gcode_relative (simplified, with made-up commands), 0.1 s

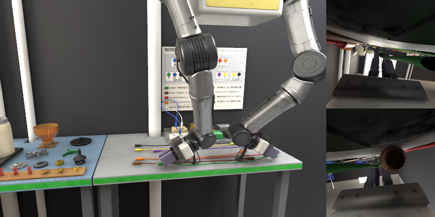R -57 -187 36, -1 -87 -49, 100 -2 2, 11. L -55 258 37, 1 87 -48, -100 0 -1, 11. Base. Camera -770 379 368, 97 -16 -19, -16 -99 0

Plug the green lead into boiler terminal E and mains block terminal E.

T1 G91 G1 X-1.9 Y4.9 Z15.8 A2.8 B-1.8 C-2.0 S0.0
T2 G91 G1 X-1.7 Y-2.9 Z15.6 A-2.8 B-2.0 C1.9 S0.0
